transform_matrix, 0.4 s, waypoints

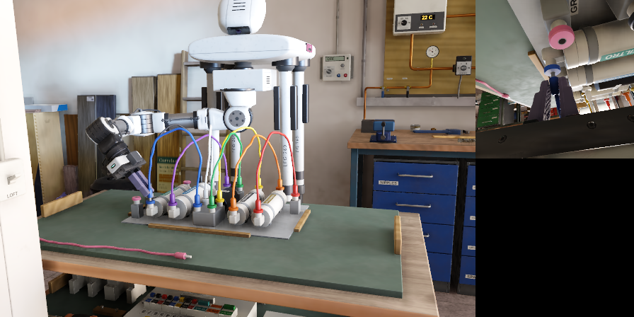R 713 -122 110, 0 64 -77, -100 1 1, 13. Base. Camera 1785 527 429, -93 -32 -18, -32 95 -2
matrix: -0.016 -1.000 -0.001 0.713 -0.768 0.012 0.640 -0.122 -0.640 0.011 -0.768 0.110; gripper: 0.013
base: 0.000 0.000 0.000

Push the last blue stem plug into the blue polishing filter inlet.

matrix: -0.017 -1.000 -0.003 0.713 -0.772 0.011 0.635 -0.122 -0.635 0.014 -0.772 0.092; gripper: 0.000
